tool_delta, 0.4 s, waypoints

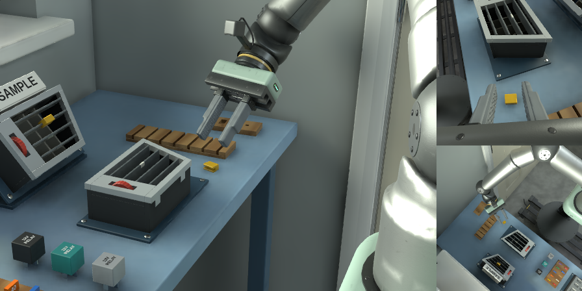R 4 429 1008, -46 64 -61, -79 0 61, 33. Base. Camera 487, 1 41 91, 100 -2 0

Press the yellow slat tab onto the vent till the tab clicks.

R467500529499500501494 B500500500
